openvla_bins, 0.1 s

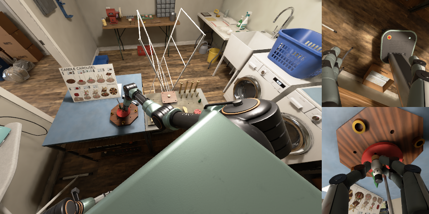R -272 5 862, -35 50 80, -30 75 -60, 13, tips 0 -15 145, 12 15 146, -12 15 147. L -309 460 500, -4 59 81, 81 -46 37, 126, tips 0 75 145, 12 -74 147, -12 -74 147. Base. Camera 1597, 0 -57 -82

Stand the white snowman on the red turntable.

128 129 129 126 126 128 0 128 128 128 128 128 128 128 128 128 128 128 128 128 128 128 255 128 128 128 128 128 128 128 128 128 128 128 128
